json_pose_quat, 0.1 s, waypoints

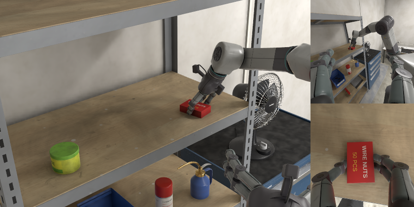R 476 -594 1423, 38 -28 -88, -55 -83 2, 54, tips 0 -40 145, 12 31 146, -12 31 146. L 349 80 1640, -8 -99 -7, -98 9 -15, 126, tips 0 75 145, 12 -74 147, -12 -74 147. Camera 480 660 2048, 10 -89 -44, -99 -10 -3
{"right": {"position": [0.476, -0.594, 1.423], "rotation": [0.082, 0.929, -0.278, 0.229], "gripper": 0.054, "thumb": [0.000, -0.040, 0.145], "index": [0.012, 0.031, 0.146], "middle": [-0.012, 0.031, 0.146]}, "left": {"position": [0.349, 0.080, 1.640], "rotation": [0.465, 0.455, -0.572, 0.500], "gripper": 0.126, "thumb": [0.000, 0.075, 0.145], "index": [0.012, -0.074, 0.147], "middle": [-0.012, -0.074, 0.147]}}

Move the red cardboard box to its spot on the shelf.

{"right": {"position": [0.477, -0.594, 1.421], "rotation": [0.081, 0.929, -0.278, 0.229], "gripper": 0.041, "thumb": [0.000, -0.041, 0.145], "index": [0.012, 0.032, 0.146], "middle": [-0.012, 0.032, 0.146]}, "left": {"position": [0.350, 0.080, 1.640]}}
